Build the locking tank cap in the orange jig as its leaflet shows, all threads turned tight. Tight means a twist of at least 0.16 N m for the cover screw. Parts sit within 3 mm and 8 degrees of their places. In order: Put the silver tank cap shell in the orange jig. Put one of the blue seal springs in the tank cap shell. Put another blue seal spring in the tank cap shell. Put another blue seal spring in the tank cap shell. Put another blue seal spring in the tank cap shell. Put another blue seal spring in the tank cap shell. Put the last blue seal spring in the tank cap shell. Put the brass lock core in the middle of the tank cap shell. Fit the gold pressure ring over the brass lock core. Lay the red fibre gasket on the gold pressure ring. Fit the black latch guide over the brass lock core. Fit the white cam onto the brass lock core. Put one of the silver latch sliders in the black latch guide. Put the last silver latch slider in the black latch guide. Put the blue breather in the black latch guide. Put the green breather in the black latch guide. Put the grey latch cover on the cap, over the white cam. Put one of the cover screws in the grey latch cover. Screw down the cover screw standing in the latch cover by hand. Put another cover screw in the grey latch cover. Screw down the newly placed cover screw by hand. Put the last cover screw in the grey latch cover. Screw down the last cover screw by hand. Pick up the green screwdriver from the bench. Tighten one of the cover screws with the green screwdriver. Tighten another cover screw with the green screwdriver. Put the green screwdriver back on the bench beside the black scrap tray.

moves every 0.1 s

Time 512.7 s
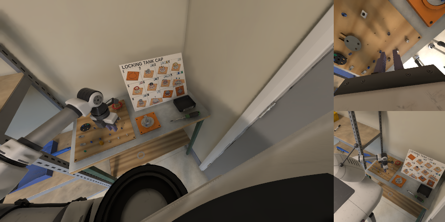C550 R425631326500600500597500476020e402570239

R454504487
R461511489
R470517491
R483518495
R494514499
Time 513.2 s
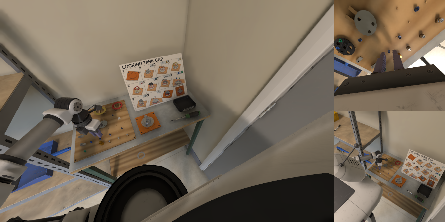C550 R407637321500600500597500478020e403573231

R500508500
hold
R500500500
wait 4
R500505500
R499510499
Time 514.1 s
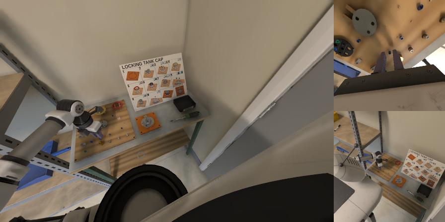C550 R407640321500600500597500478020e403574231

R499512499
R500510500
hold
hold
R500500500500500500480
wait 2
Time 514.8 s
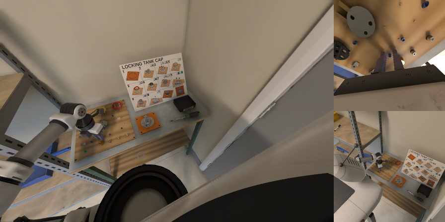C550 R407644321500600500597500478020e403576231

hold
hold
hold
hold
hold
R500493500
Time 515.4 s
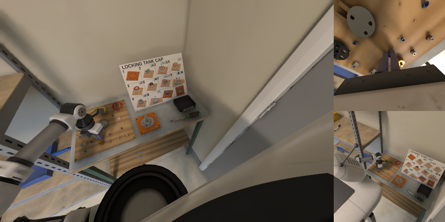C550 R407644321500600500597500478008e403576231

R500484500
R502475501
R506472503
R518476510e499490511
R530484517e498494521
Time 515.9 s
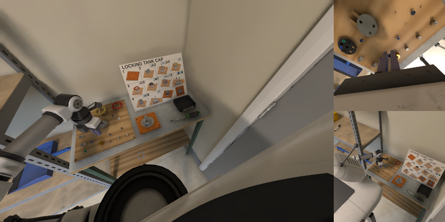C550 R410632323500600500598500478008e403570233

R539493522500501500500e497498526
R542497524
R544500525500501500500
R545501525
R545500525500501500500
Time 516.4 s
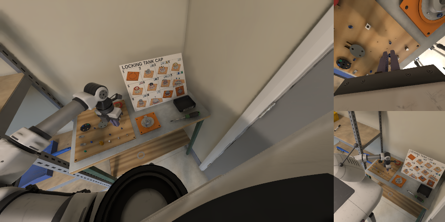C550 R432630336500600500597500477008e402569250

R545500525
R545500525500501499500
R544500525
R544500525e511503542
R543502524501501500500
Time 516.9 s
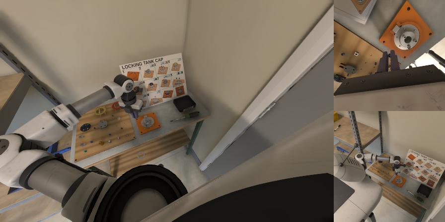C550 R456630349500600499597500475008e406569274

R539506522
R533510518500501500500
R520513511
R509513505
R502508501
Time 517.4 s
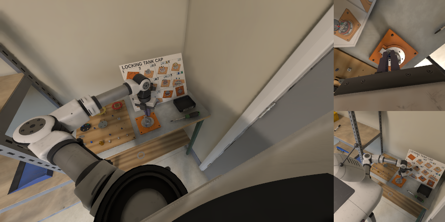C550 R470636357500600500597500474008e412572288

hold
hold
R500500500
hold
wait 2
R500505500501500500500
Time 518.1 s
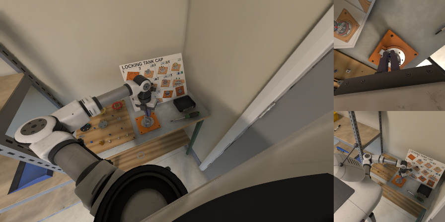C550 R471637357500600500597500474008e412572288

R500510500
R500513500
R500512500
R500507500
R500502500
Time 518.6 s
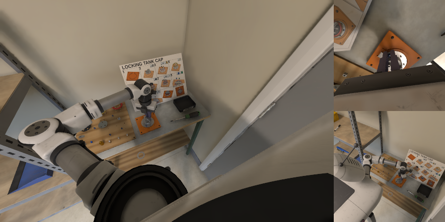C550 R470642357500600501597500474008e412574288

hold
hold
R500500500500500500510
R500500500500500500505
hold
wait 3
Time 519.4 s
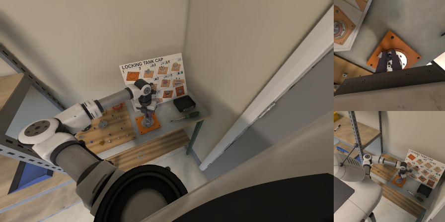C550 R470642357500600501597500474013e412574288

hold
hold
R500492500
R498483500
R488478501500502500500
R476478502500504500500
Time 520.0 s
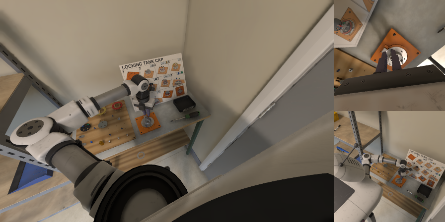C550 R467634357500600501596500472013e411571286

R463484503500505500500
R453492504500506500507
R448498505500508500500
R446500505500508500500e493504482
R446500505500508500500e494505484
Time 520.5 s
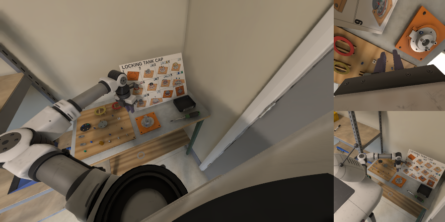C550 R441631360501600501592500460020e407570276

R446500505500508500500e496503489
R447500505500508501500e497501491
R449503504500508501500e498504495
R454510504500507501500
R463517503500505500500
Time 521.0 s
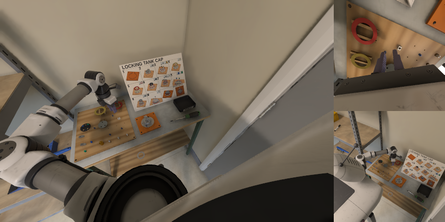C550 R415634362500600500585500448020e405572272

R479518502500503500500
R493515501
R499509501
hold
hold
R501500500
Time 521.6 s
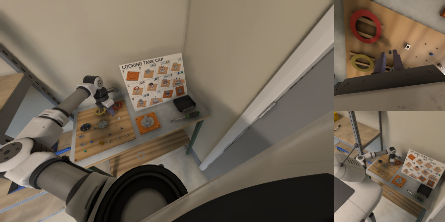C550 R411639362500600500584500446020e405576272

hold
hold
hold
R501505500
R501510499
R501512500
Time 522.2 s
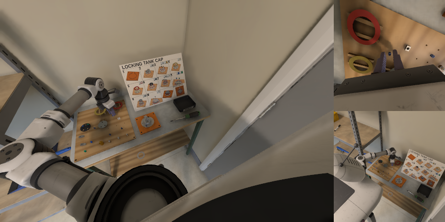C550 R412642362500600500584500446020e405577272

R500510500
R500506500
hold
hold
R500500500500500500480
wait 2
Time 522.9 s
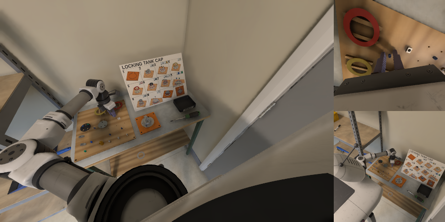C550 R412644362500600500584500446017e405578272

hold
hold
hold
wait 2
R500492500
R500482500
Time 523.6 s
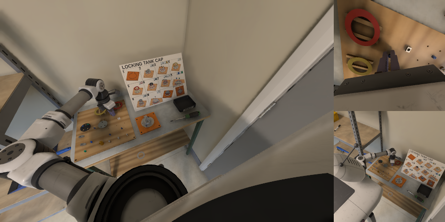C550 R412642362500600500584500446008e405577272

R503474499
R510471498500502500500
R524476497500504500500
R538485495500506500500
R547493493500508500500
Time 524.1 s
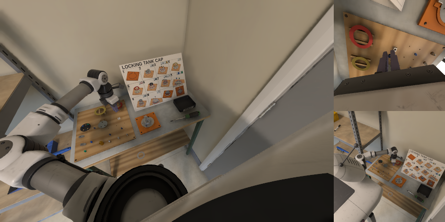C550 R424630360500600501580501441008e405571271

R551498492499509500500
R553500492499509500500
R553501492500509500500
R552501492500509499500
R553500492500509499500e505503515
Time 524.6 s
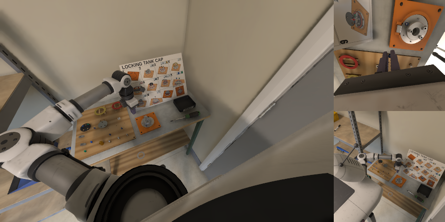C550 R452630356500600500569500428008e407569276

R553500492500509500500
R552501492500509500500
R547506493499508500500
R540510494499507499500
R525513496500505499500
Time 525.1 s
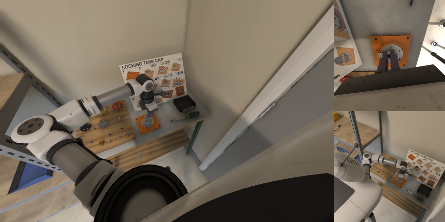C550 R476633352500600500558500418008e412570288

R511513498
R503509499
hold
hold
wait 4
R500503500501500500500
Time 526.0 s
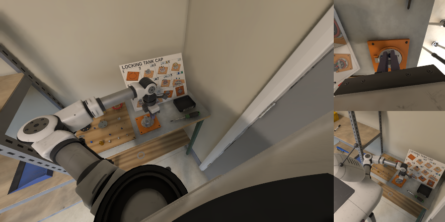C550 R478636352500600500557500418008e413572289

R500506500
R500509500
R500510500
R500509500
R500507500
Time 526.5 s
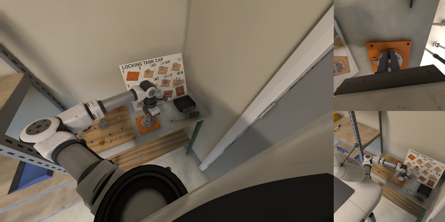C550 R478640352500600501557501418008e412574289

R500504500
hold
hold
R500500500500500500510
R500500500500500500505
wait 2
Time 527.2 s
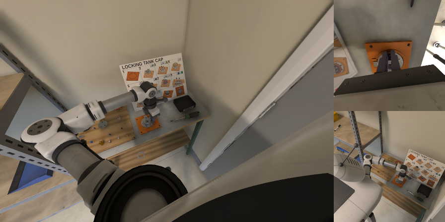C550 R478642352500600501557501418017e412575289

hold
hold
hold
hold
R500492500
R499484500
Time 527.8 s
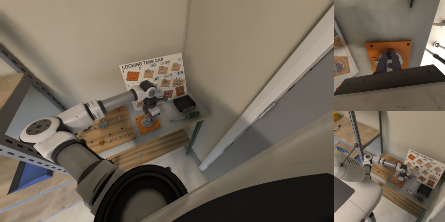C550 R478639352500600501557501418013e412574289

R492478498
R482477497500501500500
R468484494
R458492493500502500507e486500468
R451497491500502500500e486504464
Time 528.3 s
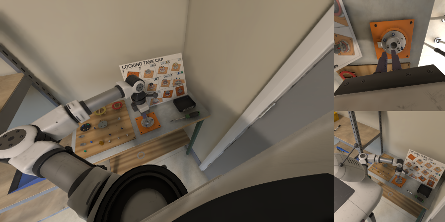C550 R463631349500600501555501417013e408570279

R449499491500502500500
R448500491499502500500
R448501491499502500500
R448501491500502501500
R449500491500502501500
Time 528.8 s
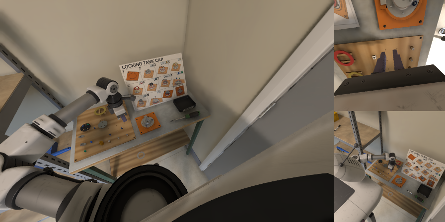C550 R435631344500600501552500415020e403571261

R449499492500502500500
R448500492500502500500
R448500491500502500500
R449500491500502501500
R450501491500503501500
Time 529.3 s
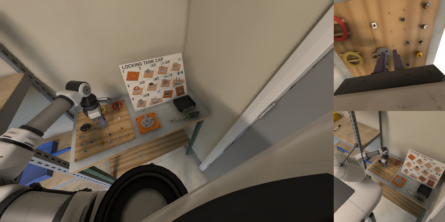C550 R407631340500600500548500413020e402571250

R451503492
R457510493500502500500
R466517494
R481518496
R494515499
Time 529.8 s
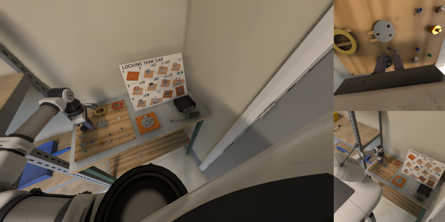C550 R390638337501600500546500411020e402574247

R499509500
hold
hold
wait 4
R501505500
R501510500
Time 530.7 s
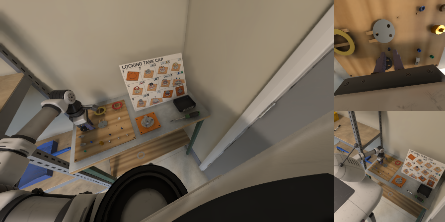C550 R390640337500600500546500411020e402576247

R500512500
R500510500
R500506500
hold
hold
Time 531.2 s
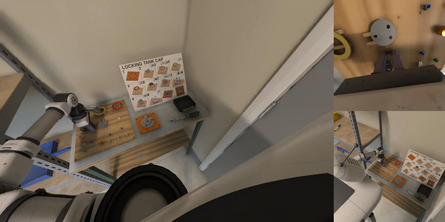C550 R390644337500600500546500411020e402578247

R500500500499500501480
Re500502502
R500500500500500500500
hold
hold
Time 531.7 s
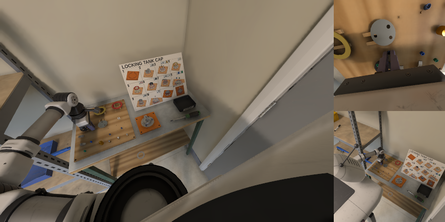C550 R390643337500600500546500411008e402578247

hold
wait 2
R500492500
R501484500
R502476500
R506472501500501500500
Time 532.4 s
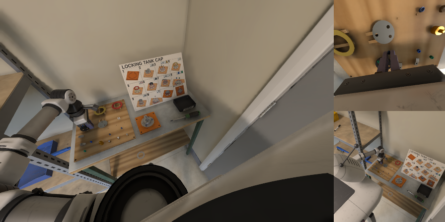C550 R390637337499600500546500411008e402575247

R519476502500502500500
R533484504500503500500
R542492505500504500500
R547497505500504499500
R550499505500504499500
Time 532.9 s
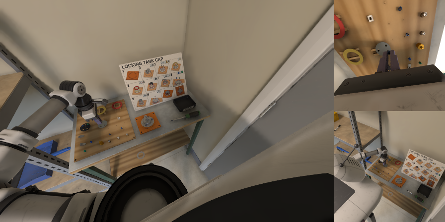C550 R408630339499600500541500409008e402570248

R550500505500504500500
R550500506500505500500e501502517
R550500506500505499500
R550500505500505499500
R550501505500504500500
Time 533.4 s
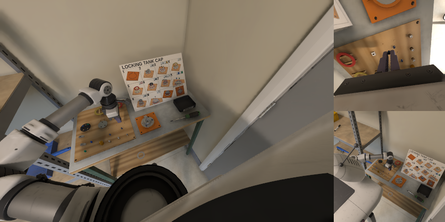C550 R435630341500600500533500406008e402570257

R549501505500504500500
R548502505499504500500
R543506505499504500500
R536510504500504500500
R522513503
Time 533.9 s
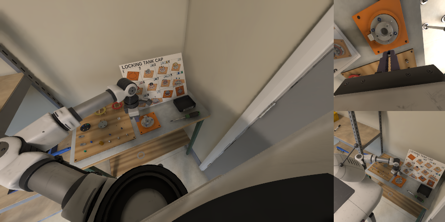C550 R458633344499600500526500403008e405570271

R510512501
R503508500
hold
hold
hold
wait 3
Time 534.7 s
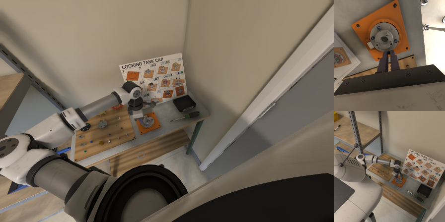C550 R461636344499600500526500403008e406572273

R499503500500500499500
R499506500501500498500
R500509500
R500510500
R500509500
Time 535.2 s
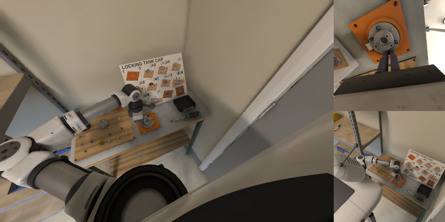C550 R461640344501600501526500403008e405574272

R500508500
Re500506501
hold
hold
R500500500500500500510
R500500500500500500506
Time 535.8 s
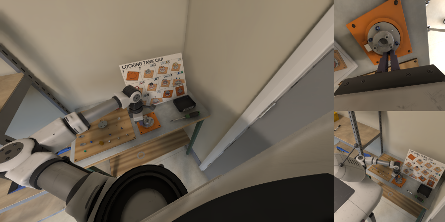C550 R461641344501600501526500403008e405576272

hold
hold
hold
hold
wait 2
R500493500
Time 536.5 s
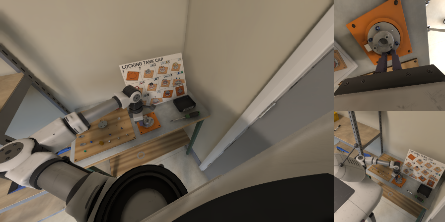C550 R461641344501600500526500403014e405576272

R499485500
R491478498500502500500
R482477495500505500500
R470483492500509500500
R460491491500512501506
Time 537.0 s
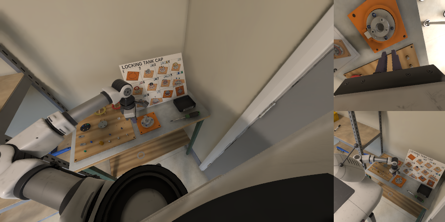C550 R451631342501600501516501401014e404571266

R454498490499513501500
R454503489499513501500
R461510490500511500500
R470517493500509500500
R483518496
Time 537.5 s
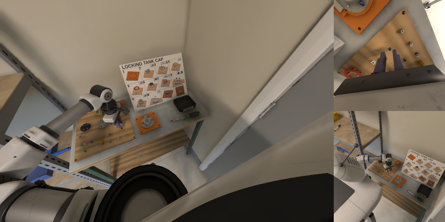C550 R431636337500600500496500400020e402573252

R494515499500502501500
R499508500
R500503500
hold
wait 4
R500505500
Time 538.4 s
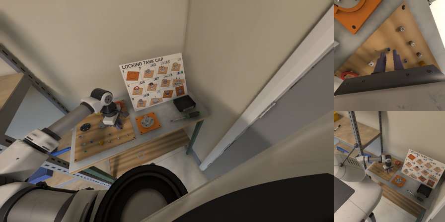C550 R431639337500600500495500400020e402575251

R500510500
R500511500
R500509500
R500506500
hold
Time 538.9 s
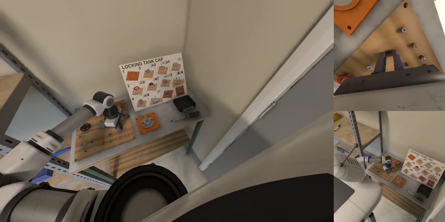C550 R431644337500600500495500400020e402577251

hold
R501499500500500500480
hold
R500500500
hold
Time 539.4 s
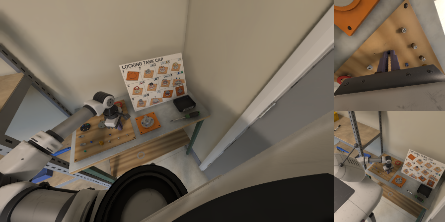C550 R431644337500600500495500400008e402577252

hold
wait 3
R500492500e500499500
R501482501e500495501
R504473502500501500500
R510471505500504500500
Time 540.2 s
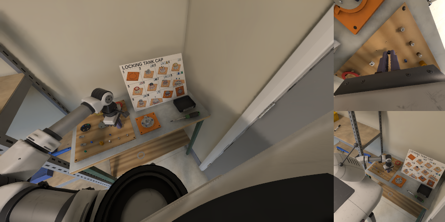C550 R431638337500600500495500400008e402575252

R524478512500509500500
R537486519500513500500
R545494523500516500500
R547499524500517500500
R544506523500516500500
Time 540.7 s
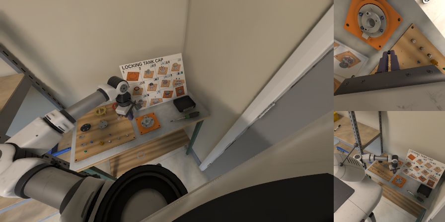C550 R450631347499600500471500404008e405571269

R538510520500514500500
R525513513500509499500
R512514506500504500500
R503509501500502500500
hold
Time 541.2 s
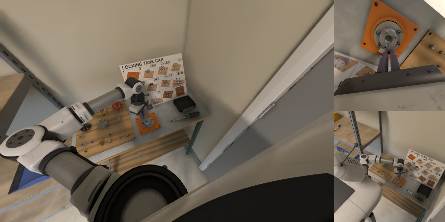C550 R462637353499600500457499410008e408574280

hold
R500500500
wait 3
R500503500501500500500
R500507500
R500509500
